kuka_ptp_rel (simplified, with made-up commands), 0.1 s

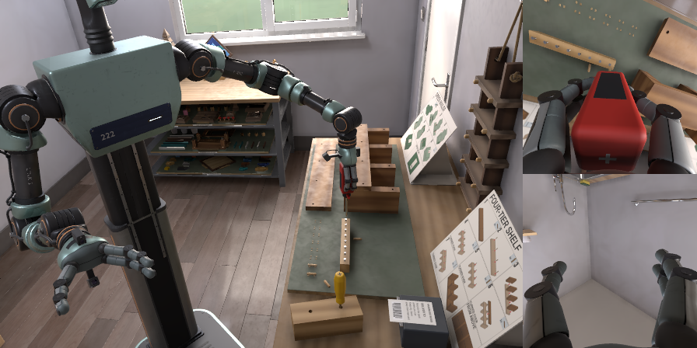R joints -5 14 128 0 -32 -82, 589 -267 1310, 100 2 1, -2 99 -11, 126, tips 0 -73 145, 12 71 147, -12 71 147. L joints -13 65 85 66 -74 -39, 369 586 1014, 0 0 -100, -83 56 0, 35, tips 0 26 145, 12 -27 146, -12 -27 146. Torso joints 932. Base. Camera 1156 -341 1784, -70 51 -51, 63 77 -10

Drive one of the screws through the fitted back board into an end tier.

L: PTP_REL {A1 -0.05, A2 -0.41, A3 -0.36, A4 -0.25, A5 0.41, A6 -0.31}
L: GRIP(20.7)
